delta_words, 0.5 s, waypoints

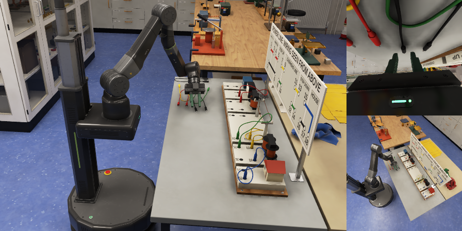R 141 824 1609, 6 66 -75, 100 0 9, 30. Base. Camera 854, 1 49 87, 100 -2 0

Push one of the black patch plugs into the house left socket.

R left 1 down 15 tipaway 0 B500500500
